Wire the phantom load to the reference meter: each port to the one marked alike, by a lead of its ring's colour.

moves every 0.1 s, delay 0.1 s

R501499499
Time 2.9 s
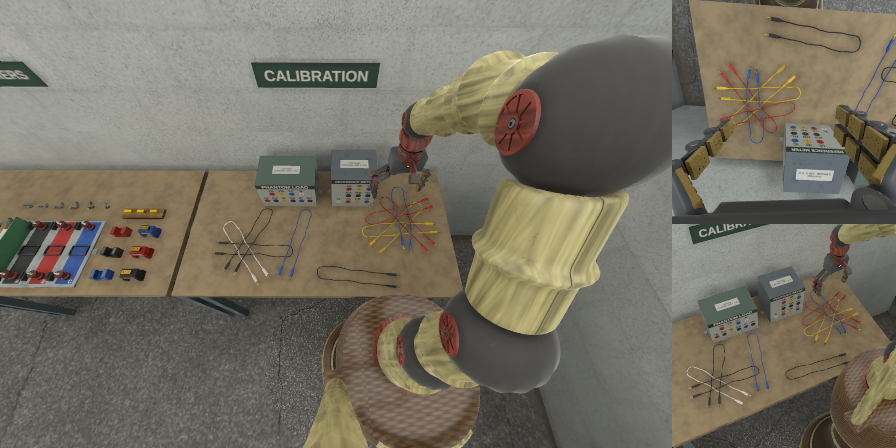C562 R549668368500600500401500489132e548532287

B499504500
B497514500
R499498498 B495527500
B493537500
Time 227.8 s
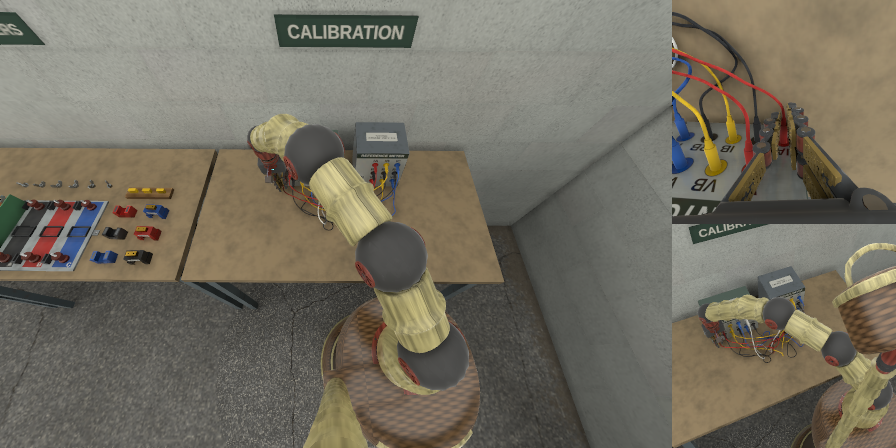C562 R446714409506599509400506494009e493587332

R501497498
hold
R501497498
Re495503505
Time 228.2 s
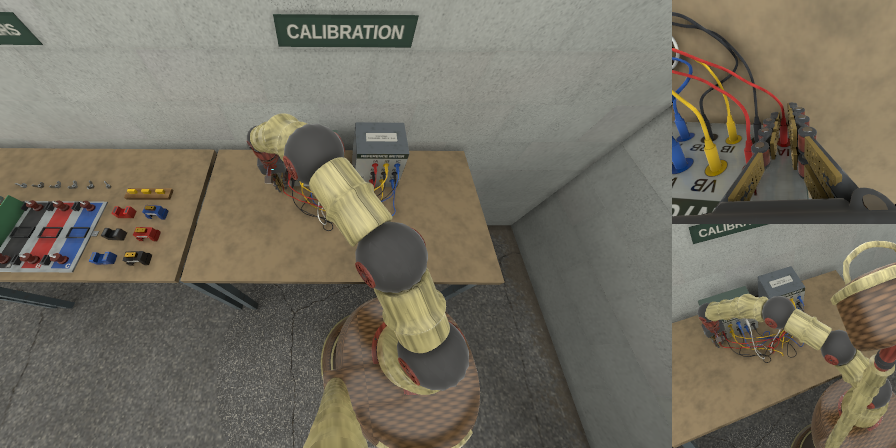C562 R445714407506599508400506494018e493587330

hold
R502496498
R501488498
R501477497
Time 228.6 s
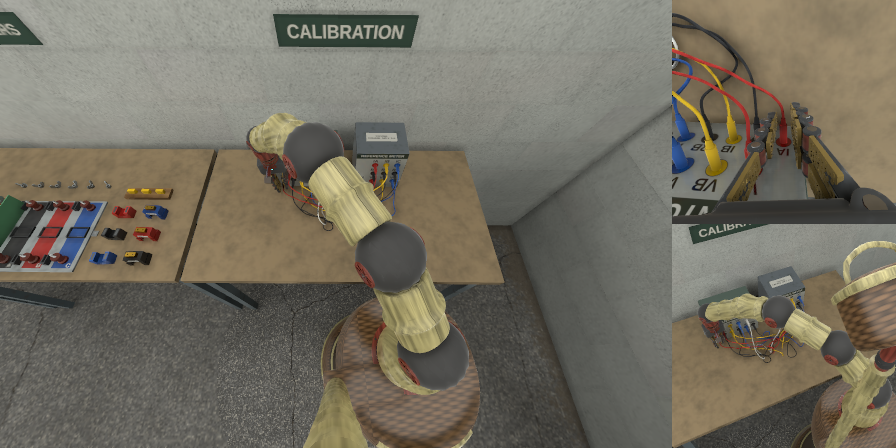C562 R446714407506599509400507494019e493586330

R501459496
R502446493500500500540
R506441487500501500540
R514446478500501500540
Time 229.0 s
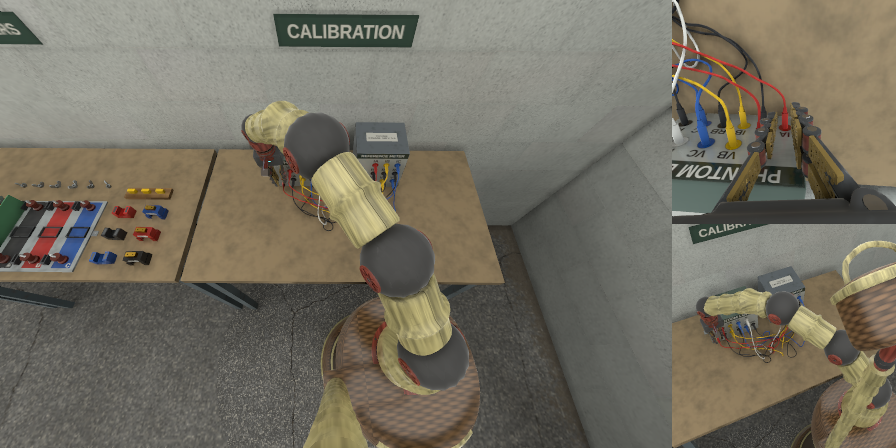C562 R446699405506599509400506494019e496576325

R528456474501500500540
R542465474501500501540
R552475477501501501540
R557482480501501501540
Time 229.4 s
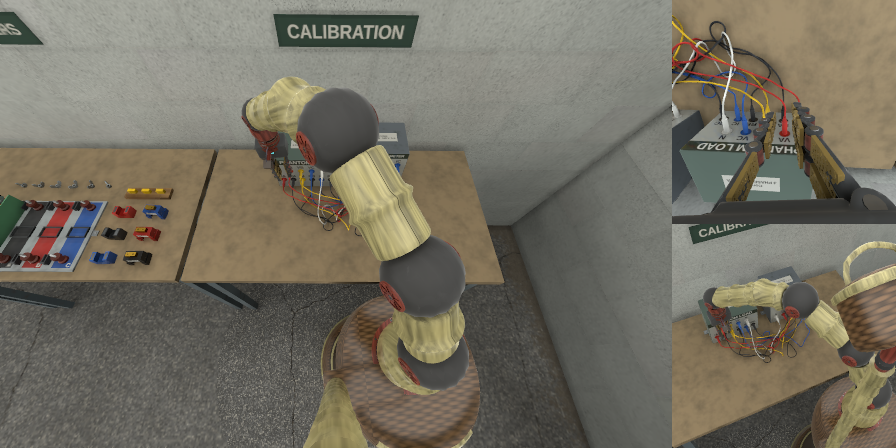C562 R456680396505599511400505495026e506558314

R558488481501501500540
R559490482502501500540
R560492482502501501540
R560494483502501501540
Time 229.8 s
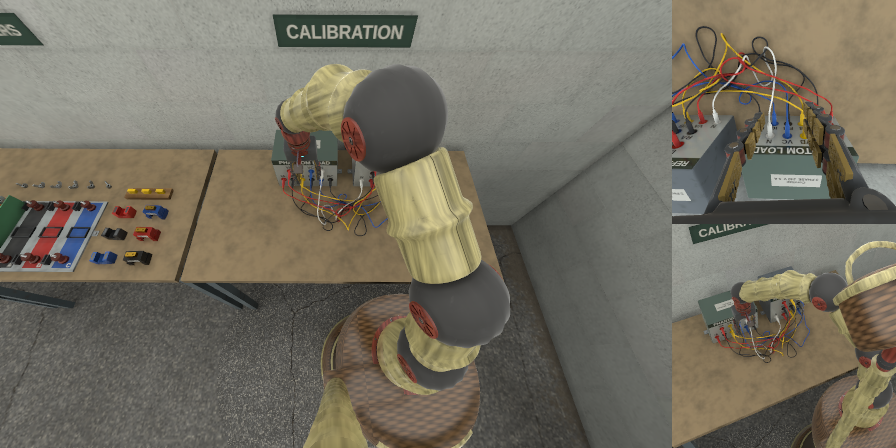C562 R480675388503599514400504496061e520546303

R561496483502501500500
R560497484502501500500
R560498484
R561498485501501501500
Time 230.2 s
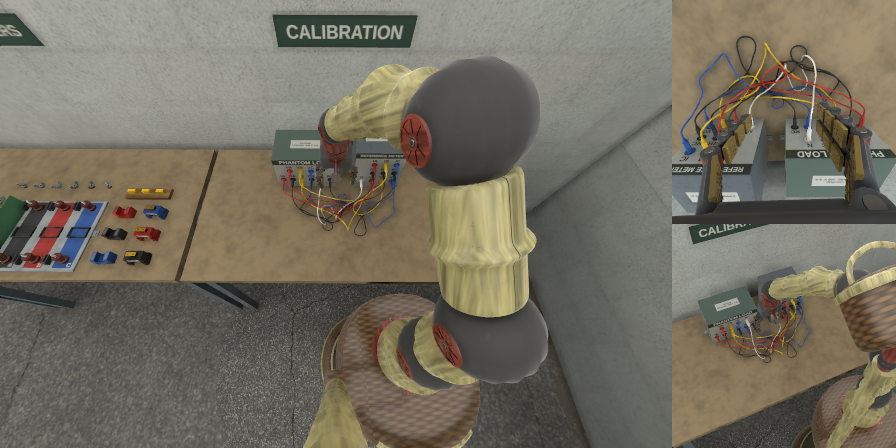C562 R505673382501598517400501498096e533539294

R561499484502501501500
R560499484502501500500
R553499484e516494490
R544499487501501499500
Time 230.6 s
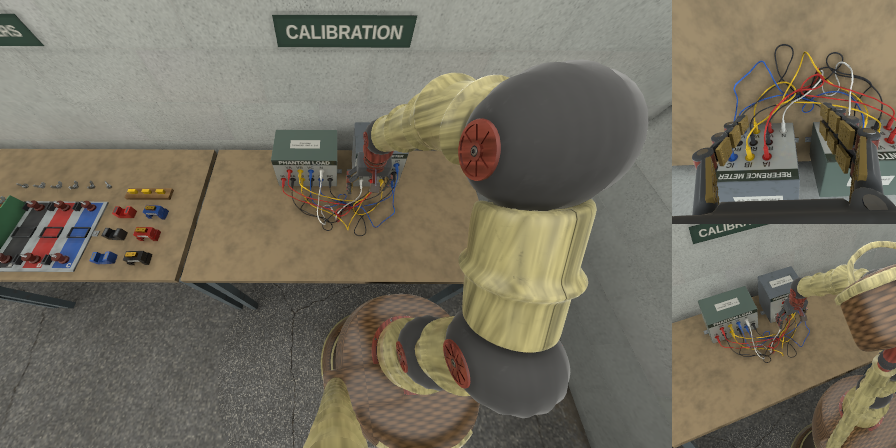C562 R530673376499598520400499499100e543535285

R531499491
R520500493
R509499497
hold
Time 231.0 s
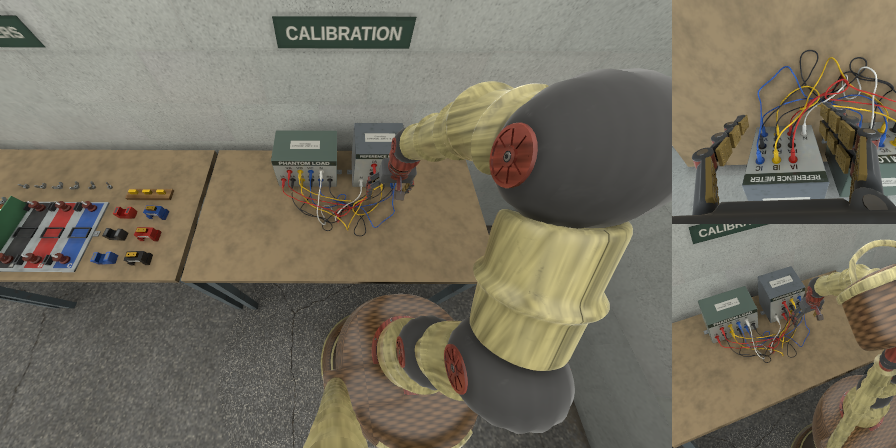C562 R544674372499598521400499499100e547534282

hold
R501498499500500500500
hold
hold
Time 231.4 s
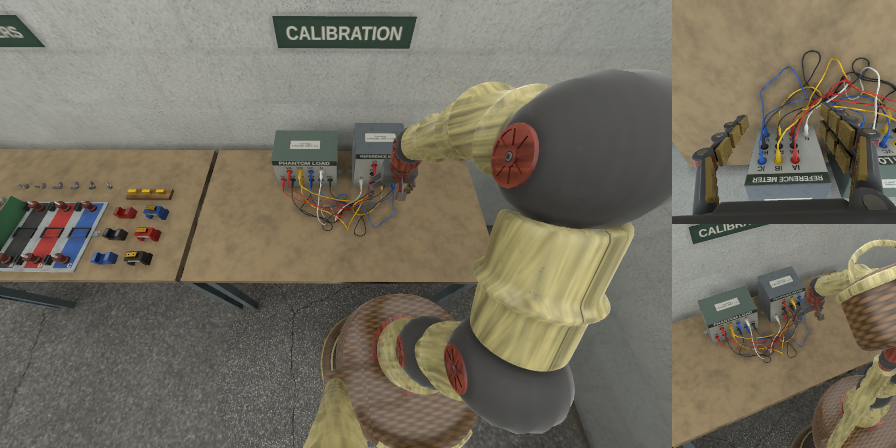C562 R544674372500598521400500499100e547534282

hold
hold
hold
hold
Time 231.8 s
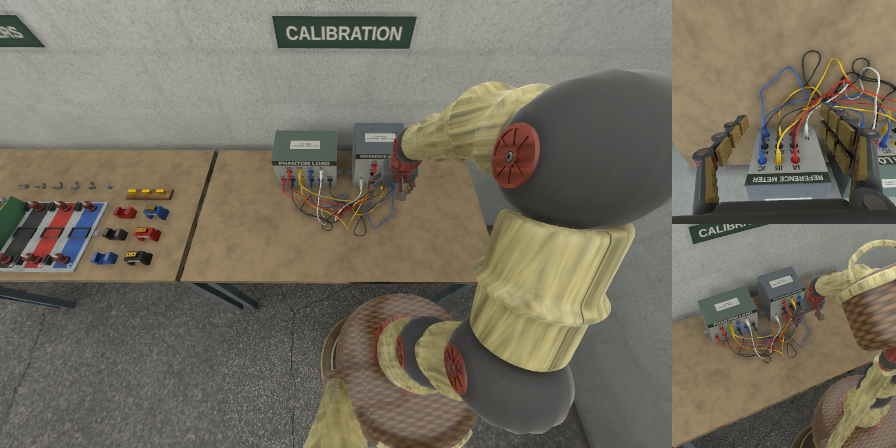C562 R544674372500598521400500499100e547534282

hold
hold
hold
hold
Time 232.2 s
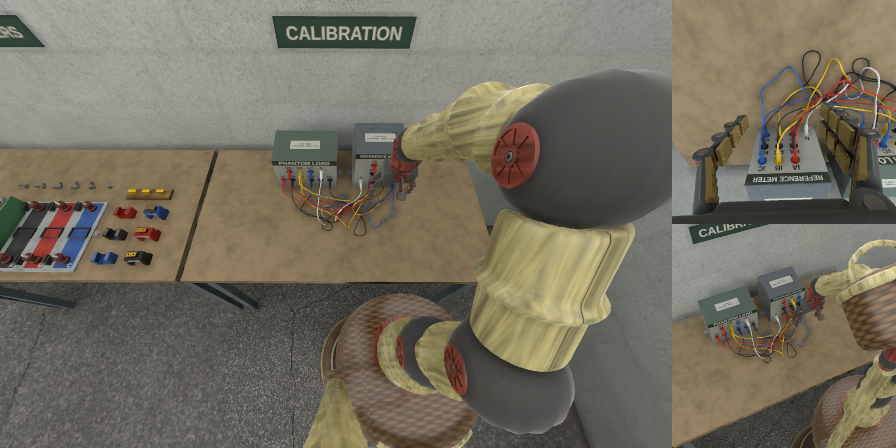C562 R544674372500598521400500499100e547534282

done
